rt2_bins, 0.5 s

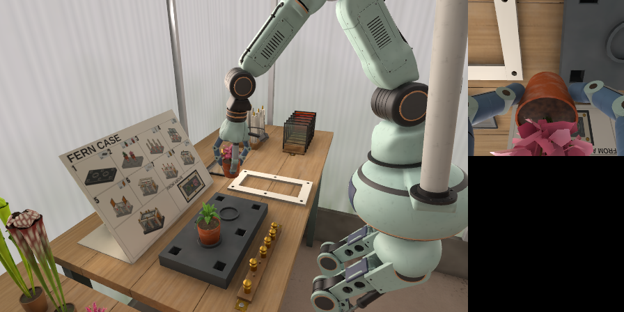R 412 194 130, 12 0 -99, 49 87 6, 49, tips 0 -32 146, 28 17 146, -29 17 146. Base. Camera 99 879 504, 37 -83 -42, -92 -40 -2

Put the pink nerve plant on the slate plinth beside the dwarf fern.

0 99 209 121 128 128 128 193 128 128 128 128 127 128 128 128 128 128 128 128
